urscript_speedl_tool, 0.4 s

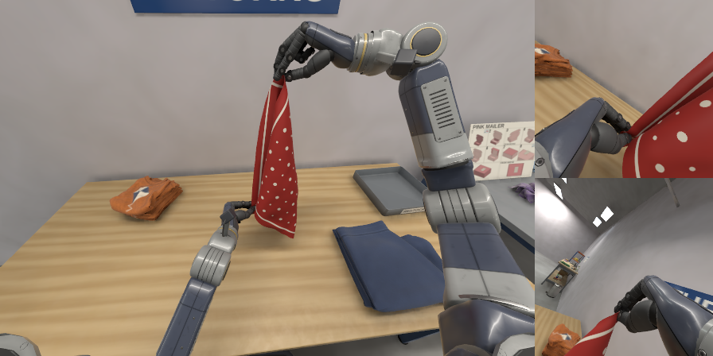R 25 73 414, -77 61 16, -60 -79 13, 0, tips 16 39 125, 23 46 124, 6 48 126, -10 43 56, -22 42 51. L -49 452 387, 69 37 62, 67 0 -74, 0, tips 14 -40 125, 24 -48 125, 6 -48 126, -10 -42 56, -22 -41 51. Base. Head 0 40. Camera 1464, 0 65 76, 100 0 0

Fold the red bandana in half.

speedl(in_tool([0.000, -0.002, -0.002, 0.02, -0.03, 0.02]), a=5) # right
rq_move(254) # right
set_thumb([0.000, 0.000, 0.000]) # right
set_index([0.000, 0.000, 0.000]) # right
set_middle([0.000, 0.000, 0.000]) # right
set_ring([0.000, 0.000, 0.000]) # right
set_little([0.000, 0.000, 0.000]) # right
speedl(in_tool([0.006, -0.011, -0.015, -0.03, -0.07, 0.03]), a=5) # left
rq_move(255) # left
set_thumb([0.000, 0.000, 0.000]) # left
set_index([0.000, 0.000, 0.000]) # left
set_middle([0.000, 0.000, 0.000]) # left
set_ring([0.000, 0.000, 0.000]) # left
set_little([0.000, 0.000, 0.000]) # left
set_base([0.000, 0.000, 0.000])
set_head([0.00, 0.00])
